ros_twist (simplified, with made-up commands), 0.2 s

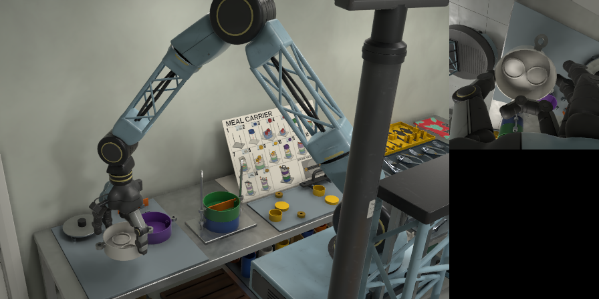R 577 355 131, 0 0 -100, 96 27 0, 115, tips 0 -69 179, 30 85 178, 0 70 177, -30 -25 119. Base. Camera -506 774 972, 74 -50 -45, -55 -83 2

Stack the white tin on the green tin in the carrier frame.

twist: {linear: {x: 0.004, y: -0.186, z: 0.132}, angular: {x: 0.00, y: 0.00, z: 0.00}}
gripper: {position: 0.100}
thumb: {thumb_x: 0.000, thumb_y: 0.000, thumb_z: 0.000}
index: {index_x: 0.000, index_y: 0.000, index_z: 0.000}
middle: {middle_x: 0.000, middle_y: 0.000, middle_z: 0.000}
ring: {ring_x: 0.000, ring_y: 0.000, ring_z: 0.000}
cmd_vel: {linear: {x: 0.000, y: 0.000}, angular: {z: 0.00}}
